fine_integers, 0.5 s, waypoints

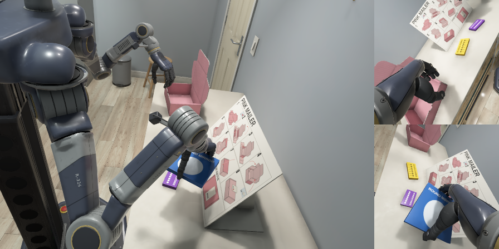R 413 -252 171, 0 0 -100, 71 71 0, 96, tips 15 -22 118, 22 114 120, 4 113 121, -12 112 119, -27 103 103. L 418 263 183, 0 0 -100, -71 71 0, 44, tips 15 -17 125, 21 -76 126, 4 -76 125, -13 -77 121, -27 -79 110. Base. Camera 187 -720 660, 31 76 -56, 95 -28 15
41250,-25206,17144,-11994,-29001,-43,9600,1528,-2171,11822,2180,11363,11984,417,11329,12114,-1210,11247,11859,-2748,10263,10314,41849,26303,18295,-12007,29017,47,4378,1494,-1713,12461,2082,-7601,12556,426,-7581,12540,-1278,-7670,12133,-2732,-7877,10954,0,0,0

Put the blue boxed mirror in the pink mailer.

41241,-25120,17272,-12003,-29009,-11,9600,1169,-1042,12131,2129,9826,12466,368,10847,12242,-1262,10697,12062,-2810,10498,10144,41852,26395,18270,-11870,29068,74,4414,1508,-1678,12434,2005,-7566,12527,426,-7597,12544,-1272,-7637,12137,-2727,-7894,10952,854,7312,-190
